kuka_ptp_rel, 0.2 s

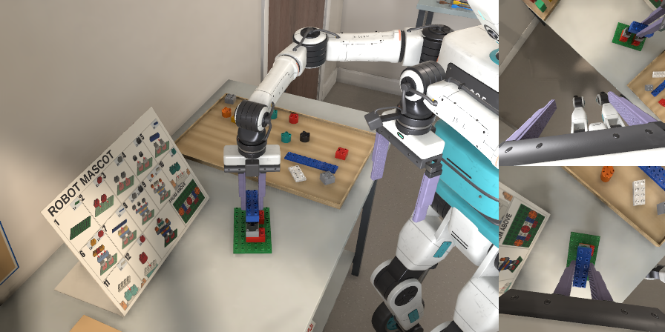R joints 88 33 -95 73 -89 83 153, 563 -215 94, 0 1 -100, -92 40 0, 31. L joints 109 25 -85 108 111 -97 85, 368 60 277, 0 0 -100, 0 -100 0, 128. Torso joints 352. Base. Camera 977 673 1001, -32 -71 -63, -91 42 0

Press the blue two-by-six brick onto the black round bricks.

R: PTP_REL {A1 -0.30, A2 -0.07, A3 -0.09, A4 -0.13, A5 -0.15, A6 -0.31, A7 0.46}
R: GRIP(0.2)
